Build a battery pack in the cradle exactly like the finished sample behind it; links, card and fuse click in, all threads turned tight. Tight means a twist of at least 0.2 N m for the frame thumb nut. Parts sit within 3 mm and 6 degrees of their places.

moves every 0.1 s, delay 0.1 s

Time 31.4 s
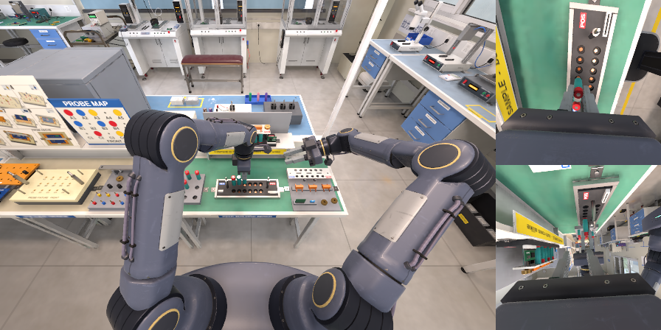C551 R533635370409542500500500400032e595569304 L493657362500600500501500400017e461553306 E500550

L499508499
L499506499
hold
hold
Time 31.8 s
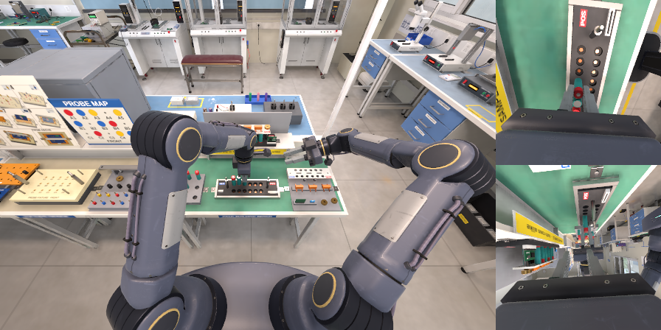C551 R533635370409542500500500400032e595569304 L493660362500600500501500400017e462555307 E500550

hold
L499501499
L499504499501500500510
L499503499501500500508
hold
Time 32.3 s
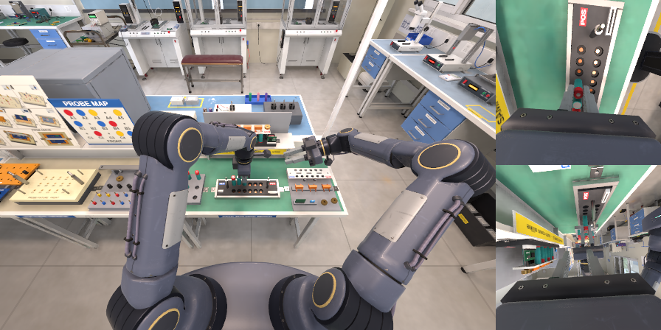C551 R533635370409542500500500400032e595569304 L493661362500600500501500400017e462555307 E500550

L499500499
hold
hold
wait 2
L499488499e494497499
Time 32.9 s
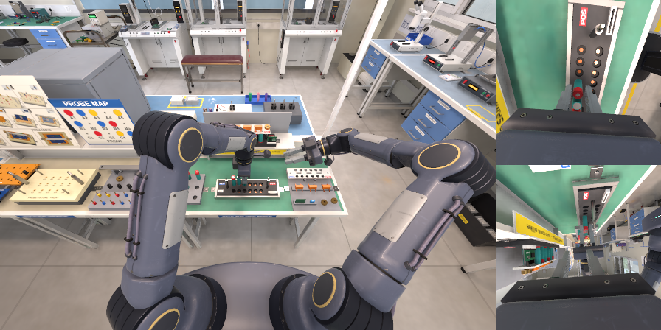C551 R533635370409542500500500400032e595569304 L493661362500600500501500400025e462555307 E500550

L497476500500500500505
L487468501
L475469502
L461478504
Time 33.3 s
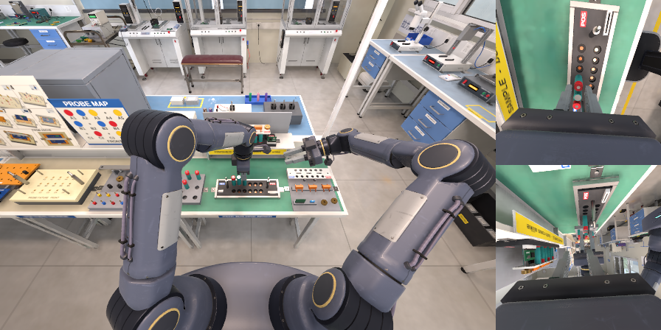C551 R533635370409542500500500400032e595569304 L489652363500600501501501400029e456550304 E500550

L453491505
L447499506
L447501506
L448504506
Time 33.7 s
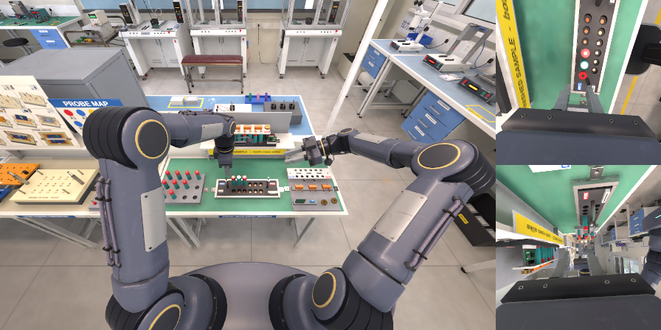C551 R533635370409542500500500400032e595569304 L473648365500600500501500400030e448549302 E500550

L448508507
L450512507
L452514507
L460513506
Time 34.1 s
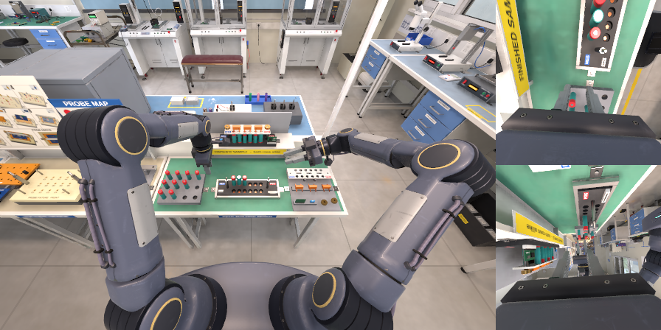C551 R533635370409542500500500400032e595569304 L453652368500600500501500400030e439550303 E500550

L470510504
L482506502
hold
hold
